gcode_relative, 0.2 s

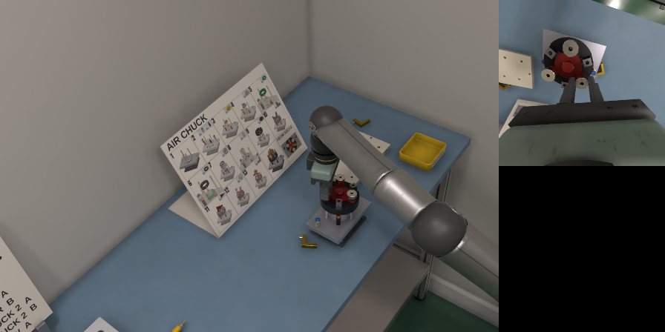R 634 184 151, 0 0 -100, -63 78 0, 24. Base. Camera -197 790 1256, 64 -31 -70, -51 -85 -9

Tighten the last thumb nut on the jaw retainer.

G91 G1 X0.0 Y0.0 Z0.0 A-0.1 B0.0 C-0.2 S13.4
